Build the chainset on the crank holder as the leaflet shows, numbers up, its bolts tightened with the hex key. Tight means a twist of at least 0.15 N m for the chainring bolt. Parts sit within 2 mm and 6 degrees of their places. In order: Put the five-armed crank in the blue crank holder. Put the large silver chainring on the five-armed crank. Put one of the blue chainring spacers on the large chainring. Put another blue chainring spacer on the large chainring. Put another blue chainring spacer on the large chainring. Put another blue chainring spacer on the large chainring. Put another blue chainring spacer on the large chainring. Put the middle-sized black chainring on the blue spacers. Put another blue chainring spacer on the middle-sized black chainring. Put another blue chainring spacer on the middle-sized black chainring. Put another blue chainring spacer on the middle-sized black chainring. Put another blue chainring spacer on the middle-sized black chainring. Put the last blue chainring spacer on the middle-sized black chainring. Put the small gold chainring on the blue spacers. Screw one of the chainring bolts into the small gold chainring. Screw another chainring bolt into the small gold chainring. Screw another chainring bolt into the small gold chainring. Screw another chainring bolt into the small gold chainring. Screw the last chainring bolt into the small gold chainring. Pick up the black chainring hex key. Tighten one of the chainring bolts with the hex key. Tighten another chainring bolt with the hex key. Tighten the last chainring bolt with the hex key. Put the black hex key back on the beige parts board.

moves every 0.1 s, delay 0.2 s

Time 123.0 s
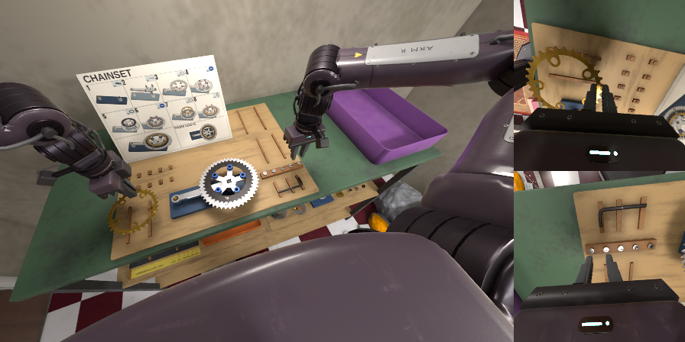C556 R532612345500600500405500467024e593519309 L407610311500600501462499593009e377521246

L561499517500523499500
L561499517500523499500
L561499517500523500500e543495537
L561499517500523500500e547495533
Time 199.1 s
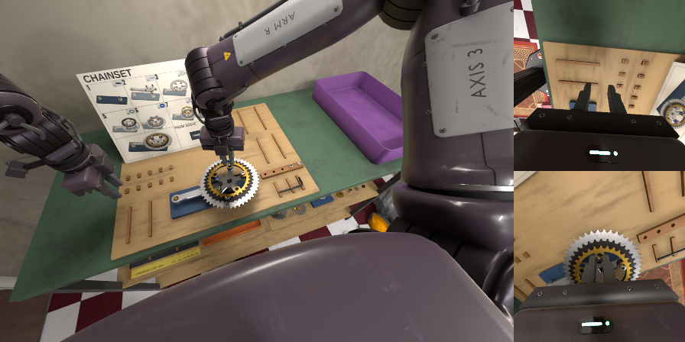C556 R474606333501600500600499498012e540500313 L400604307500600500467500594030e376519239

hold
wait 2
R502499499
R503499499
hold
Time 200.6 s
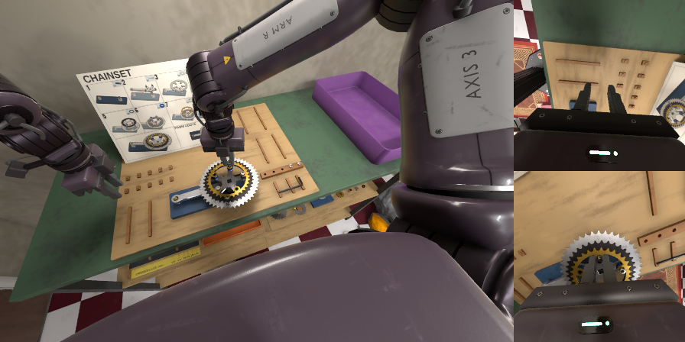C556 R475608333501600500600499502012e539500313 L400604307500600500467500594030e376519239

hold
hold
R501500499500524500506
R501500499500548500500
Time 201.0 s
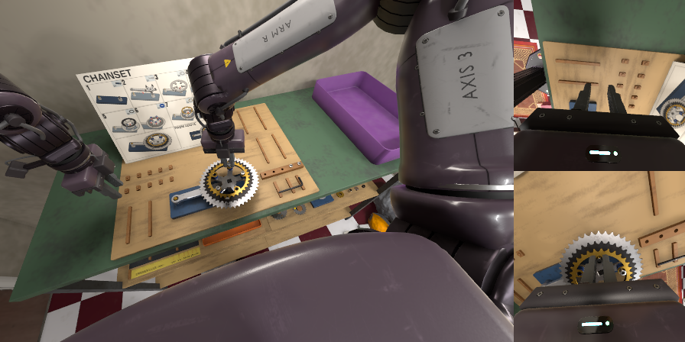C556 R475609333501600500600499502012e539501313 L400604307500600500467500594030e376519239

R501500499500556501500
R501500499500557501500
R501500499500556500500
R501500500500556500500
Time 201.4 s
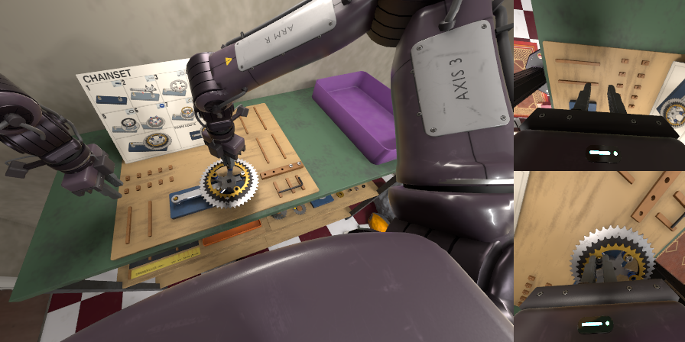C556 R475609333501600500578500437012e541505317 L400604307500600500467500595030e376519239

R501500500500557501500e503513508
R501500500500557501500
R501500500500556500500
R501500500500556500500
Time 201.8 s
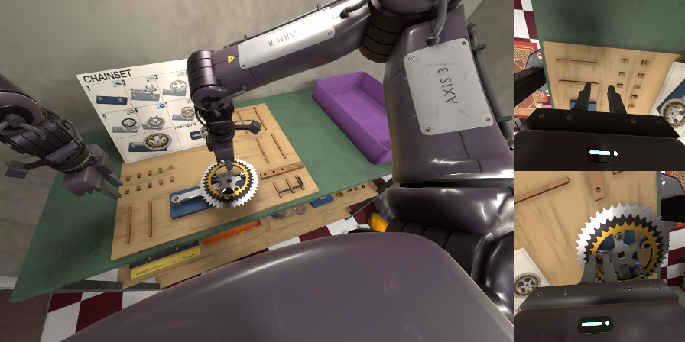C556 R475609333500600499491499400012e544513322 L400604307500600500467500595030e376519239

R501500500500556500500e501507503
R502500500501556500500e498501500
R502500500501557500500e499501500
R502500500500557500500e499501500
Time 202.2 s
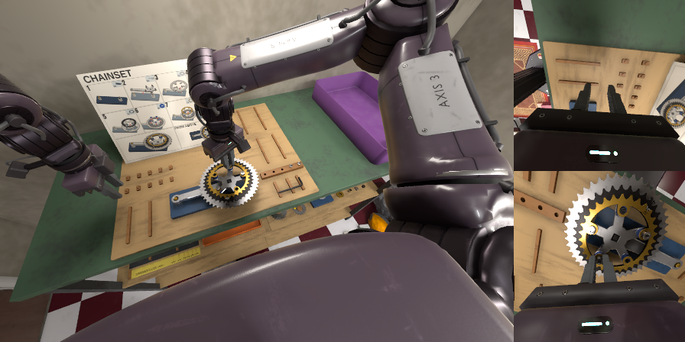C556 R475609333500600499425499434012e545516323 L400604307500600500467500594030e376519239

R502500500500556500500
R502500500500556500500e499501501
R502500500500556500500e498499500
R502500500501556500500e497498499
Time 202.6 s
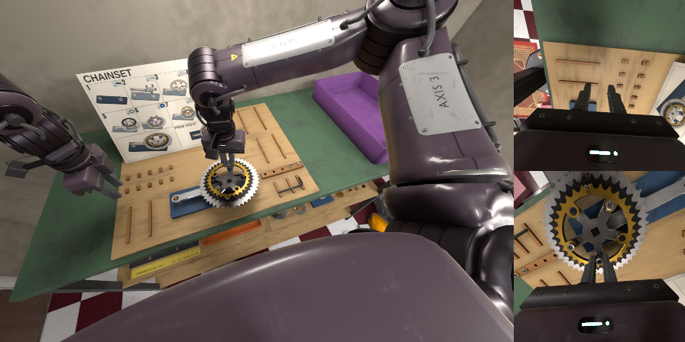C556 R475609333500600500401500515012e546517324 L400604307500600500467500594030e376519239

R503500500500556500500e498501500
R503500500500556500500e497500500
R503500500500557500500e497501500
R503500499500557500500e496499499
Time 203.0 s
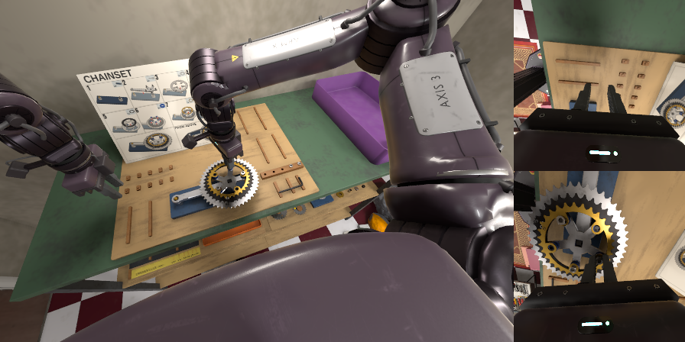C556 R475609333499600500448500585012e546517323 L400604307500600500467500595030e376519240

R502500499500556500500e496501500
R502501499500556499500e495500500
R502501499500556500500
R502501499500552500510e499508503
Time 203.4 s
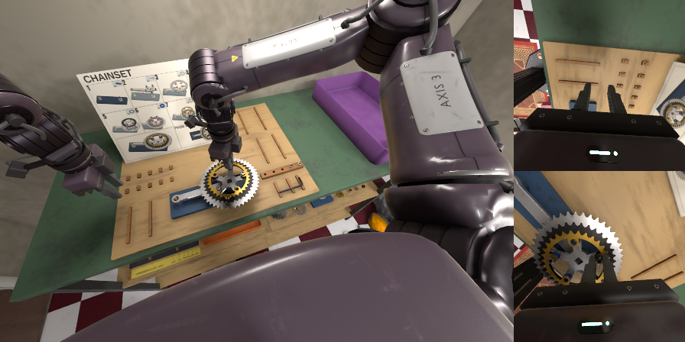C556 R475609333500600500542500591012e545516323 L400604307500600500467500595030e376519239

R502500499500532500507
R502500499500511500500
hold
hold
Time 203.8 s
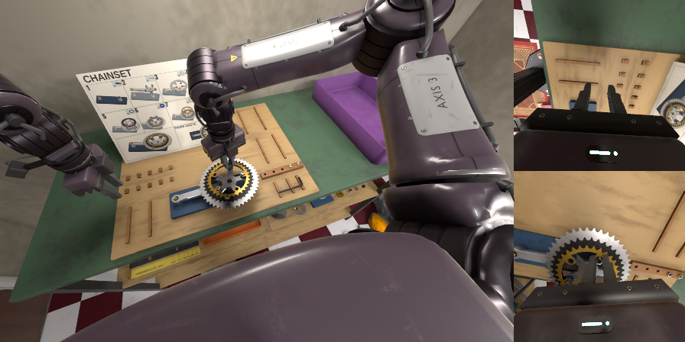C556 R475609333500600501581500559012e546518324 L400604307500600500467500595030e376519239

hold
R501500499500496500500
R501500499500476500500
R501499499500454500500
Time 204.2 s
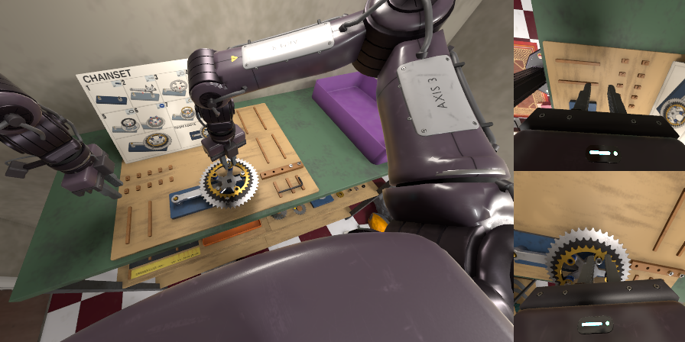C556 R475609333500600501579500561019e546518324 L400604307500600500467500595030e376519239

R501499499500445500500e495487494
R501499499500444500500
R501499499500444500500
R501499499500444500500e494488493
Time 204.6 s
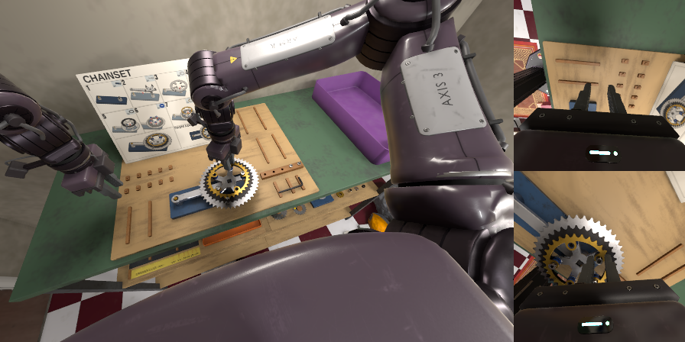C556 R475609333500600500524500597019e545515322 L400604307500600500467500594030e376519239

R501499500500443500500
R501499499500443500500
R501500499500444500500e493487492
R502500500500444500500
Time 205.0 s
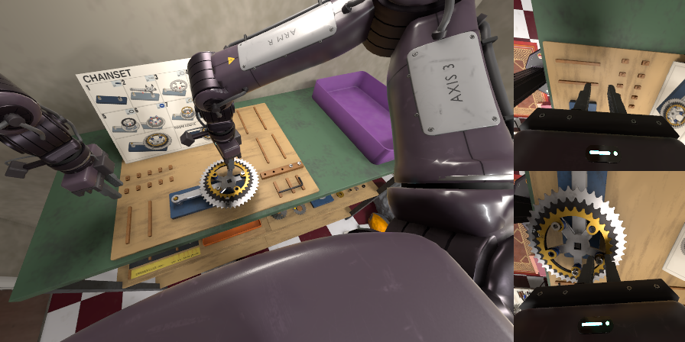C556 R475609333500600500432500574019e543508319 L400604307500600500467500594030e376519239

R502499500500444500500
R501499499500444501500
R501499499500444501500e498498498
R502499499500444500500e498502501
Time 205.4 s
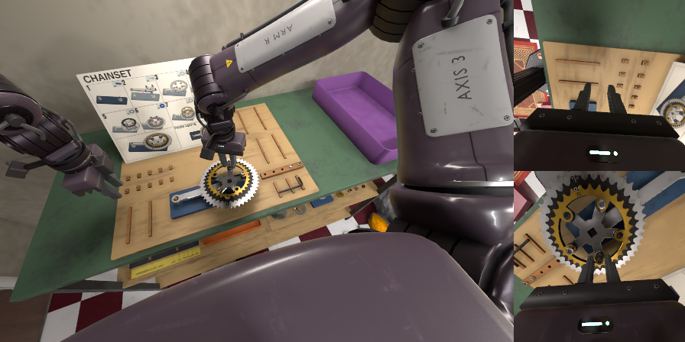C556 R475609333500600500400500507019e540503316 L400604307500600500467500594030e376519239

R502500500500444500500e498502502
R501500500500444500500e498501501
R501499499500443500500e498501500
R501499499500443500500e498501500
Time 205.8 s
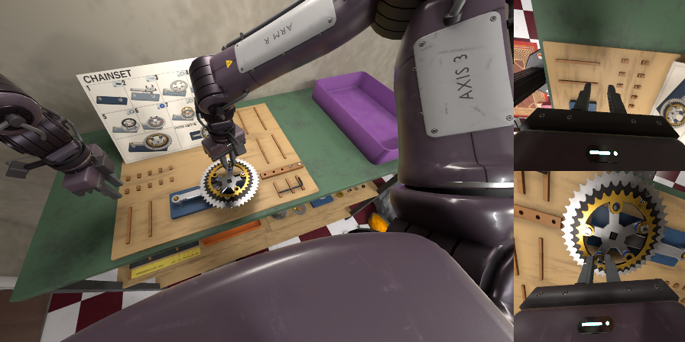C556 R475610333500600500438500421019e540503315 L400604307500600500467500595030e376519239

R501499499500444500500e498500500
R501500499500444500500e498501501
R501500499500444500500e498501501
R502499499500444500500e498500500
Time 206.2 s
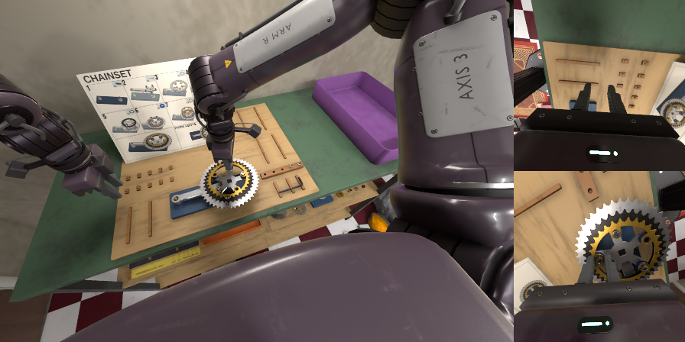C556 R475609333501600500521500402019e539502315 L400604307500600500467500595030e376519239

R502499500500443500500e499502501
R501500500500444500500
R501500499499444500500
R501499499500447500490
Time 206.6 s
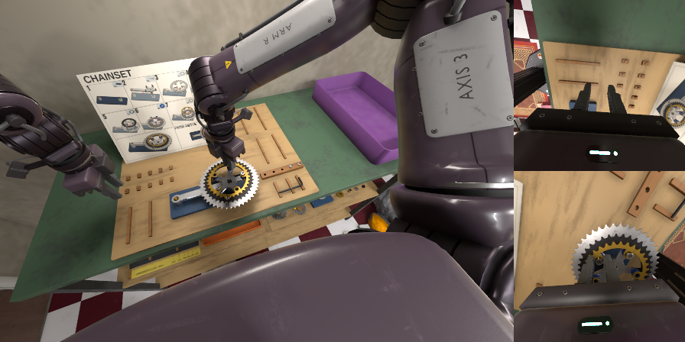C556 R475609333500600500583500444019e540502315 L400604307500600500467500594030e376519239

R501499499500468500500
R502499499500490500500
hold
hold
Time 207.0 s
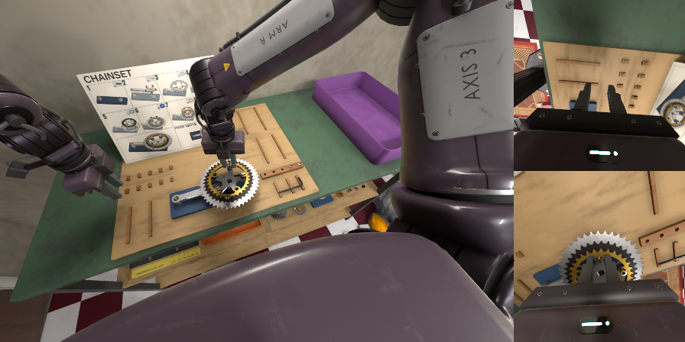C556 R475609333501600500600499502016e537498311 L400604307500600500467500594030e376519239

hold
hold
R502499500500500500500
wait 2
R502499500500525500500
R502499500500549500500
R502499500500556500500
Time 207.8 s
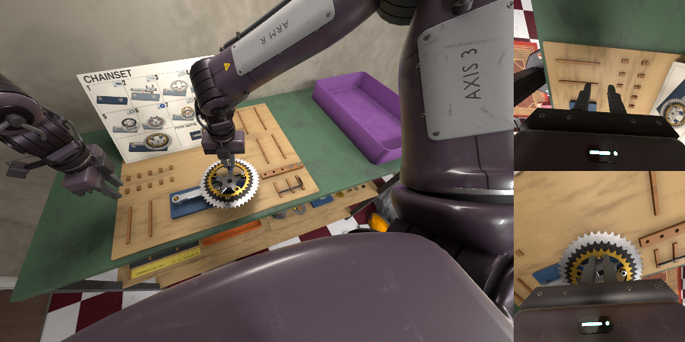C556 R475609333501600500599499487013e538499312 L400604307500600500467500594030e376519240

R502499500500556500500
R502499500501556500500
R502499500501556500500
R502499500500557500500e504513508
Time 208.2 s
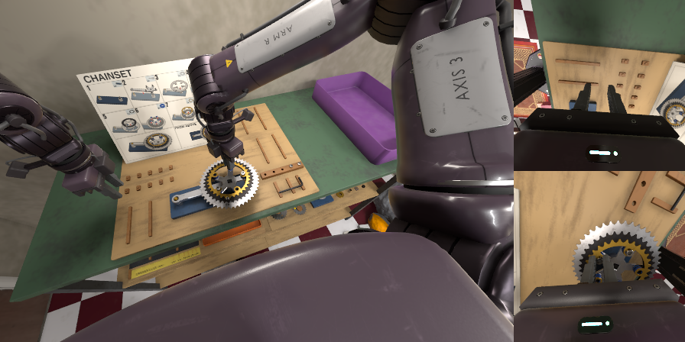C556 R475609333500600499563499422013e541504316 L400604307500600500467500595030e376519239

R502500500500557500500
R502499499500556500500
R502499499500556500500
R502500499500556500500
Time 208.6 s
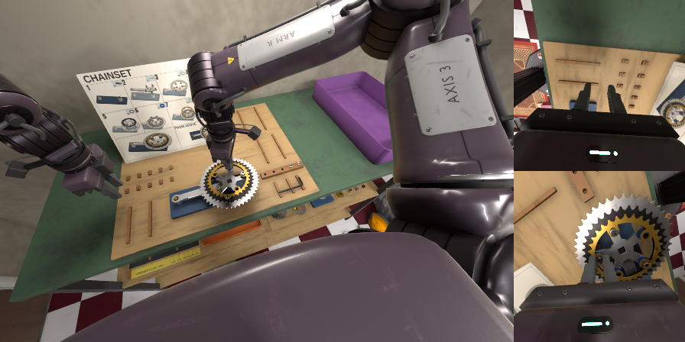C556 R475609333500600500481500402012e543510320 L400604307500600500467500595030e376519239

R502500499500556500500e501512506
R502499499500556500500e499504502
R502499499500556500500e498503501
R502499499500556500500e499503501
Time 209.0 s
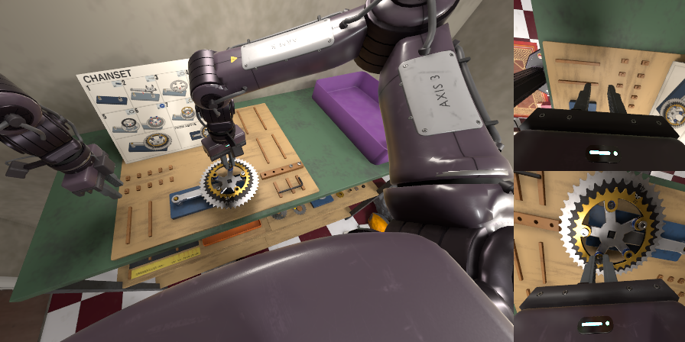C556 R475610333500600500408500461012e546516323 L400604307500600500467500595030e376519239

R502500499500556500500e497500500
R502500499500557500500e497502501
R502499499500557500500e497500500
R501499499500556500500e497501500
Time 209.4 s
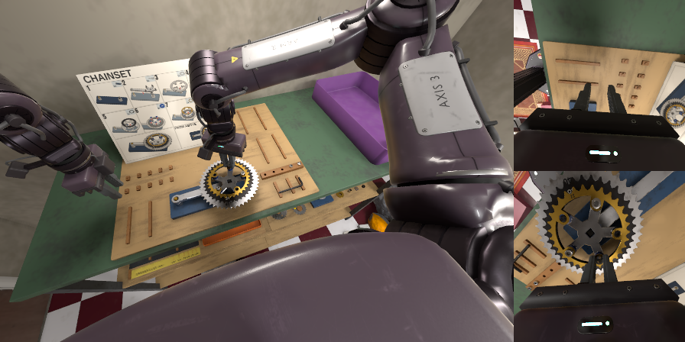C556 R475610333500600500407500536012e546517323 L400604307500600500467500595030e376519239

R501499499500556500500e497500499
R501499499500556500500e498501500
R501499499500556500500e497499500
R501500500500556500500
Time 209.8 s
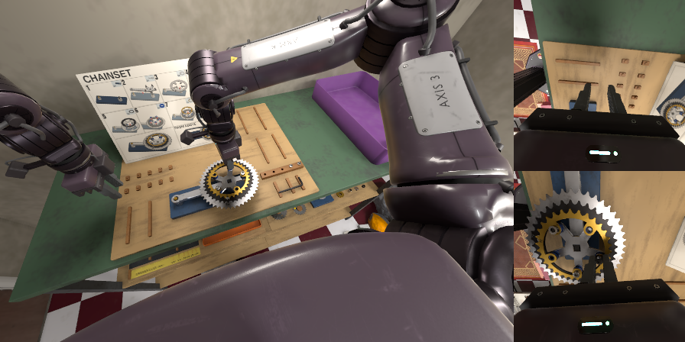C556 R475609333500600501478499598012e545516323 L400604307500600500467500595030e376519239

R501500500500556500500e498501500
R501499500500557501500e499501500
R501499500500553500510
R501499500500532500506
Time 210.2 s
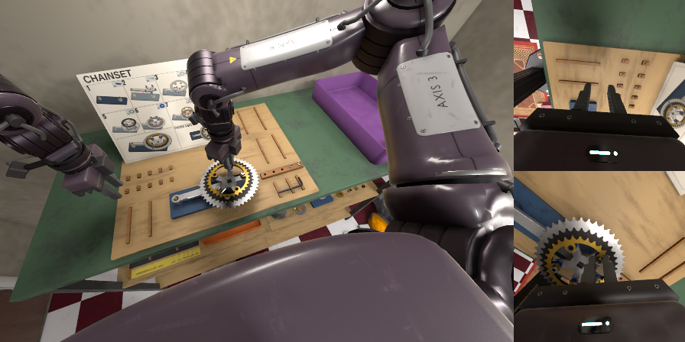C556 R475610333500600500551500586012e545517324 L400604307500600500467500594030e376519239

R502499500501510501500
hold
R501499500500500500500
R501500499
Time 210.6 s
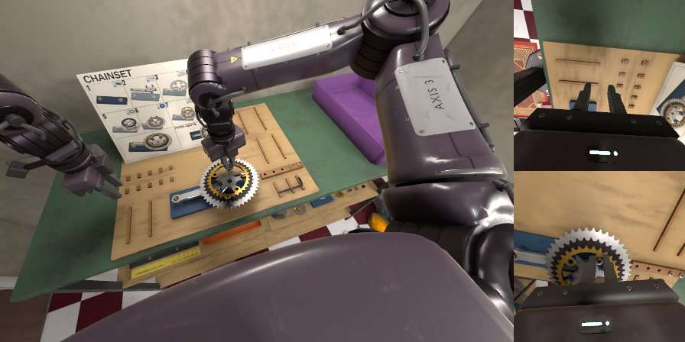C556 R475610333500600501581499559021e546519324 L400604307500600500467500594030e376519239

R501500498500496500500
R501499499500475500500e497493497
R501499499500454500500
R502499499500445500500e496488494
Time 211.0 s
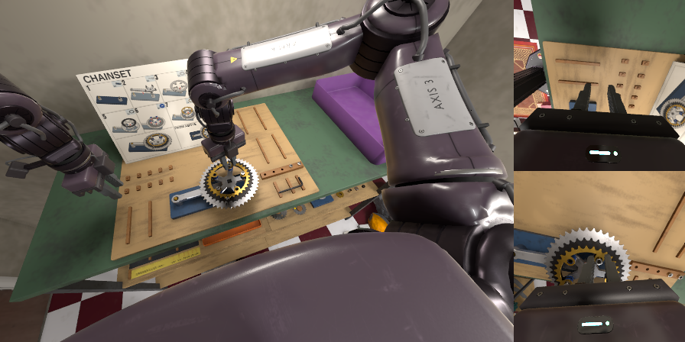C556 R475610333500600500576499565018e546519324 L400604307500600500467500594030e376519239

R502500499500444500500
R501499499500444500500e495487494
R501499499500444500500
R501499499500443500500e494488493
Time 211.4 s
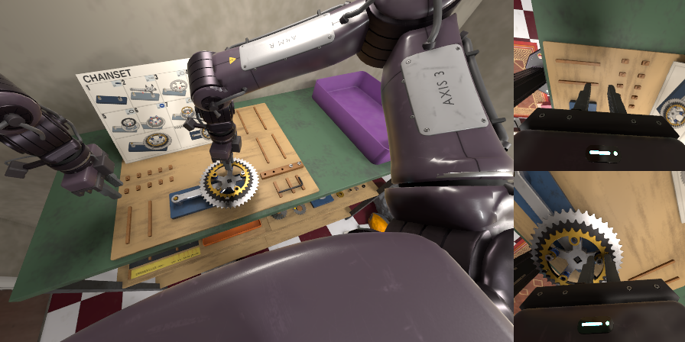C556 R475610333500600500503500600018e544514322 L400604307500600500467500594030e376519239

R501500499500443500500
R501499500500444500500e494487491
R502499500500444500500
R502499499500444500500
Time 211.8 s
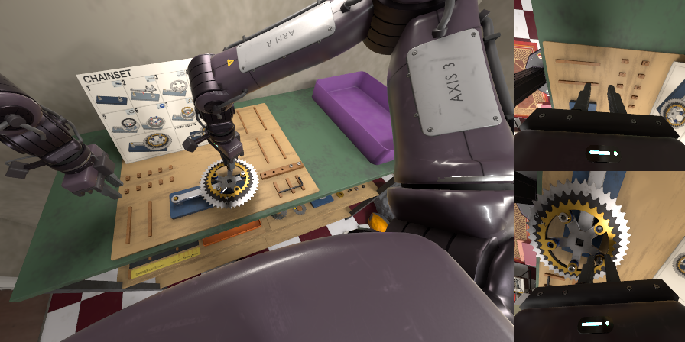C556 R475610333500600500425500566018e542508319 L400604307500600500467500594030e376519239

R501499499500444501500
R501499500500444501500e497498499
R502500499500444500500e498502502
R502500499500443500500e498503501
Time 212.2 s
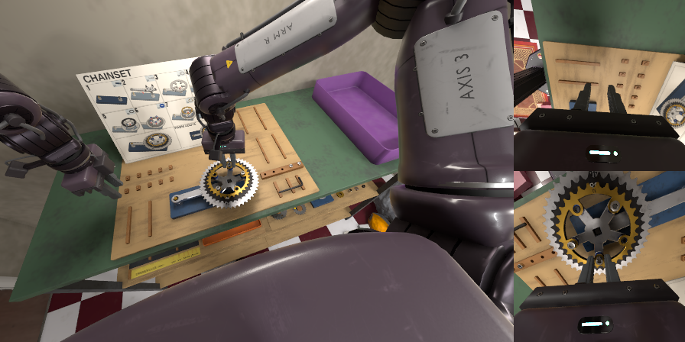C556 R475609333500600500401500485018e540502315 L400604307500600500467500595030e376519239

R501500499500443500500e498502500
R501499499500444500500e497501500
R501499499500444500500e498501501
R501499500500444500500e498500500
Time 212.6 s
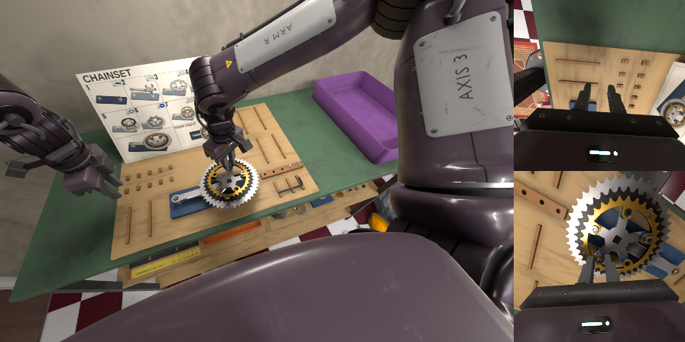C556 R475609333500600500448500415018e540502315 L400604307500600500467500595030e376519239

R502499500500444500500e498501501
R502499499500443500500e499503502
R501500499500443500500
R501500499500444500500e497501500
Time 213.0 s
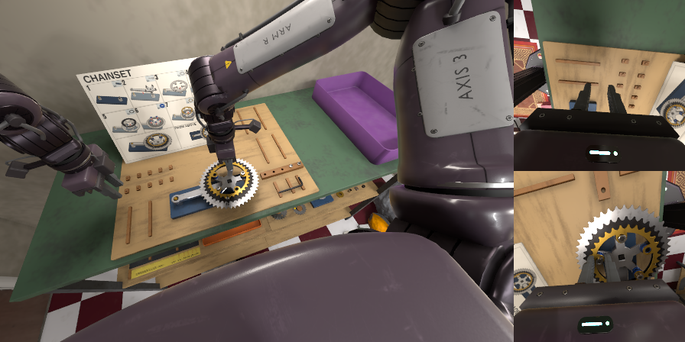C556 R475609333501600500542500409018e540503315 L400604307500600500467500594030e376519239

R501499499500444500500
R502500500499444500500
R502499500500448500491
R501499499500468500500
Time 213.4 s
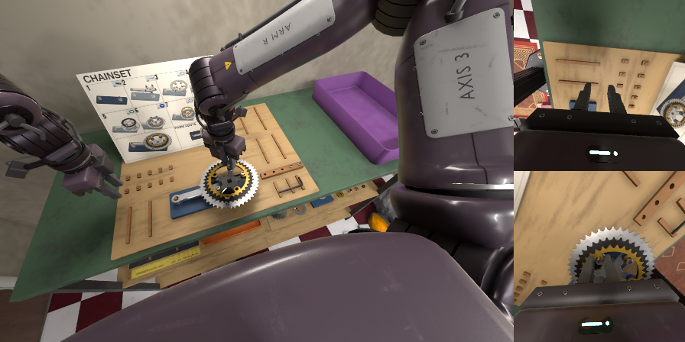C556 R475610333500600500593500463018e539501314 L400604307500600500467500594030e376519239

R501499499500489500500
hold
hold
hold
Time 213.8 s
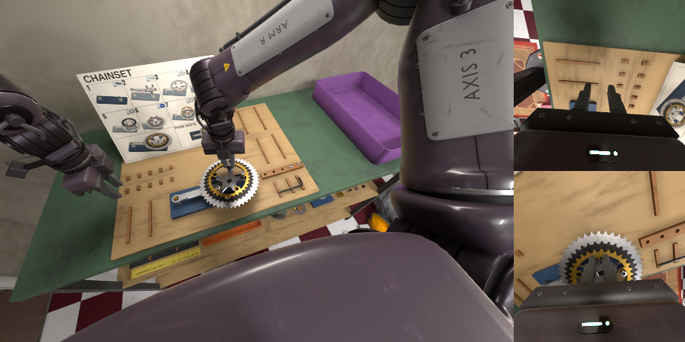C556 R475610333501600500600499503012e537498311 L400604307500600500467500595030e376519239

R502499500500525500497
R502499500500549500497
R502499500500555500497
R502499500501556500497
R502499500501557500497
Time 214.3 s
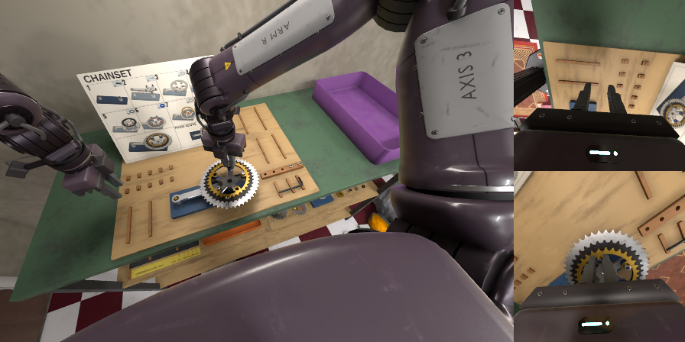C556 R475610333501600500594499466012e539501314 L400604307500600500467500594030e376519239

R502499500500557500505
R502499500500556500500
R502499499500556500500e503512507
R502499499501556500500
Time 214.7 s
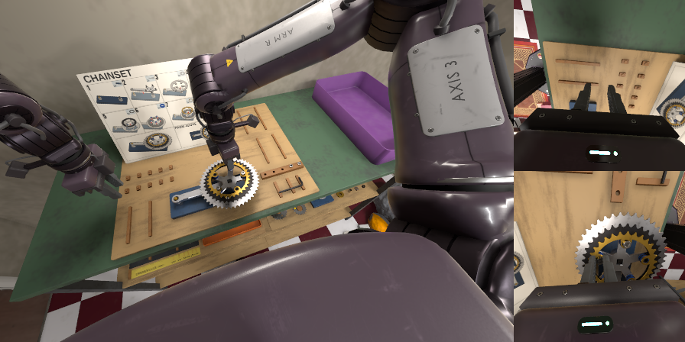C556 R475610333501600499524499403012e543509320 L400604307500600500467500595030e376519239

R502499499501556500500
R502500499500556500500
R502500499500556500500
R502500499500556500500e499509504
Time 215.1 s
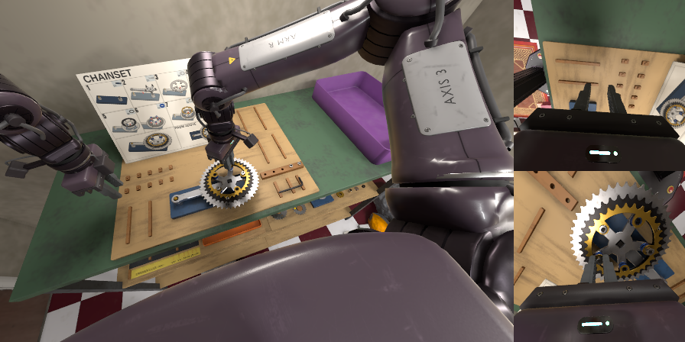C556 R475610333500600500450500413012e545513322 L400604307500600500467500594030e376519239

R502499499500556500500e498500500
R502499499500557500500e498501500
R502499499500557500500e498500500
R502500499500556500500e498502501
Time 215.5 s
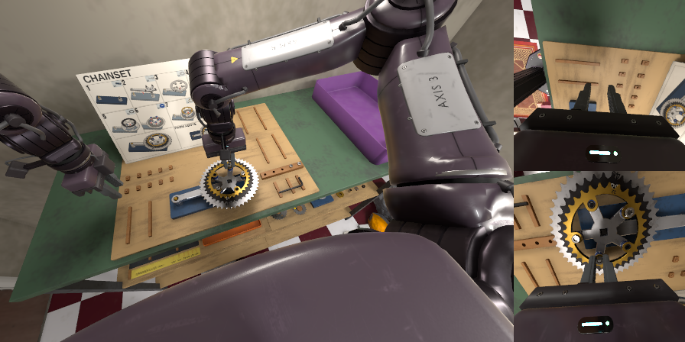C556 R475610333500600500402500482012e546517323 L400604307500600500467500595030e376519239

R501500499500556500500e497499500
R501499499500556500500e497500500
R501499499500556500500e497499499
R501500499500556500500
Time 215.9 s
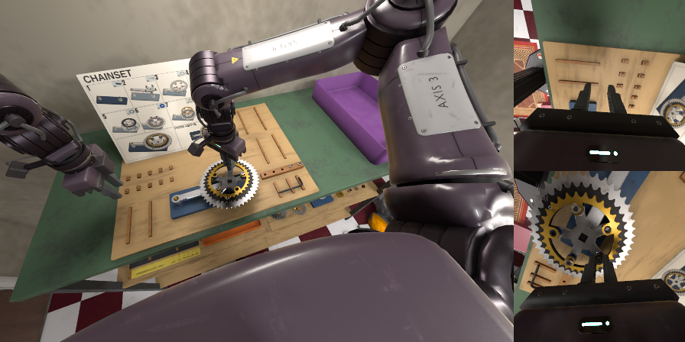C556 R475610333500600500423500564012e546517323 L400604307500600500467500595030e376519239

R501499499500556500500e498501500
R501499500500556500500e498500500
R501499500500556500500e497499500
R501499500500557500500e499501501
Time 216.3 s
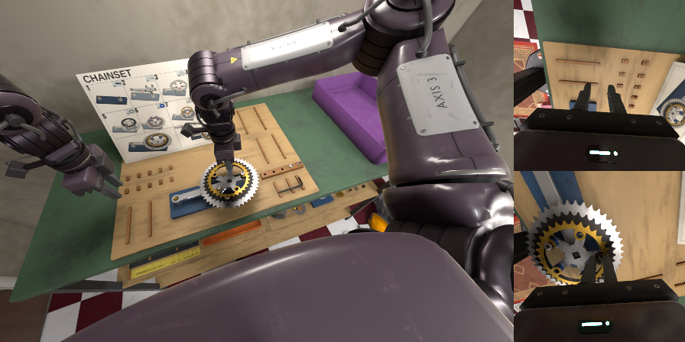C556 R475610333500600500500500600012e545517323 L400604307500600500467500595030e376519239

R502499500500553500510
R502499500500532500506
hold
R501500499500501501500
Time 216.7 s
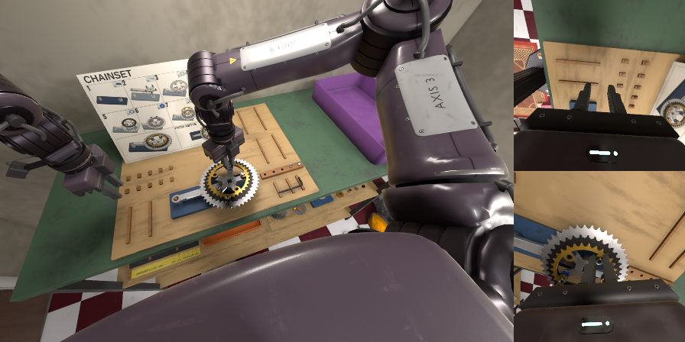C556 R475610333501600500575500566012e545519324 L400604307500600500467500594030e376519239

R501500498500496501500
R501499498500476500500e496493497
R501499499501454500500
R501499499500445500500e495488494
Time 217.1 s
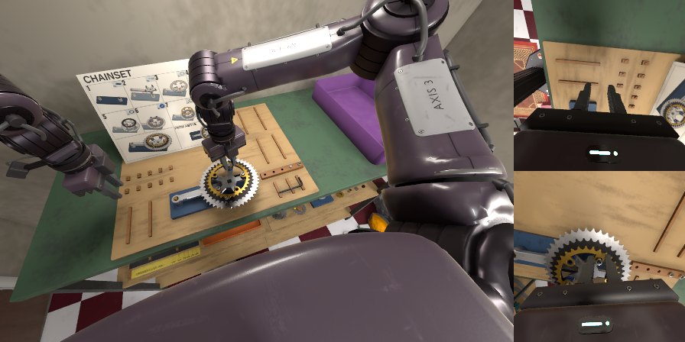C556 R475610333500600500579500561018e546519324 L400604307500600500467500594030e376519239

R501500499500444500500
R501499500500444500500e495488494
R502499500500444500500
R502500499500444500500e494487493
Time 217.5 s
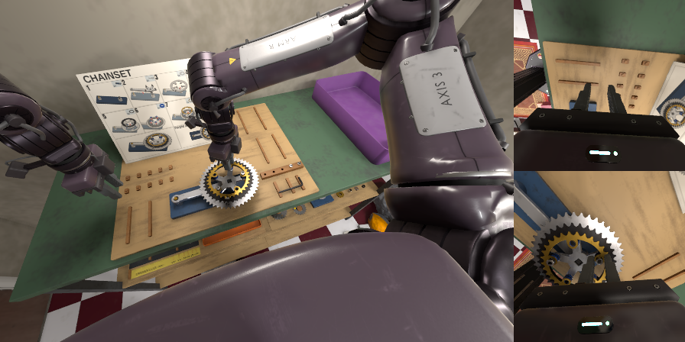C556 R475610333500600500514500599018e544514322 L400604307500600500467500594030e376519239

R501500499500444500500
R501499499500444500500
R501499499500443501500e493487490
R502499499500443501500
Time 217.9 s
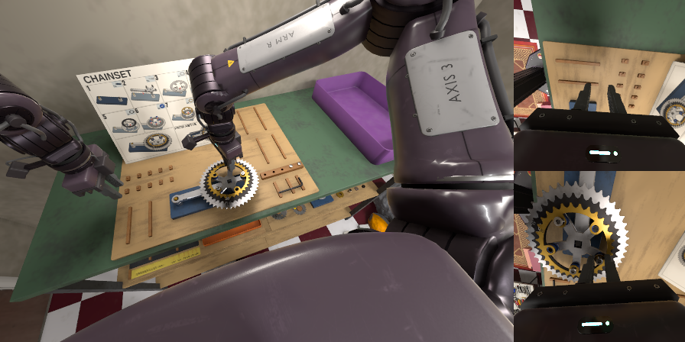C556 R475610333500600500433500574018e542508319 L400604307500600500467500594030e376519239

R502499499500444500500e495496496
R501500500500444500500e497501500
R501500500500444500500e497500500
R501499499500444500500e499502502
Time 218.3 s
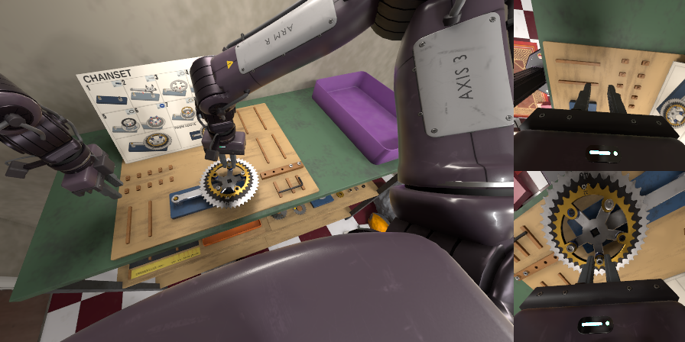C556 R475610333500600500400500496018e540503315 L400604307500600500467500594030e376519239

R502500499500444500500
R502500499500444501500e498500499
R501499499500444501500e500504503
R501499499500444500500e498501501
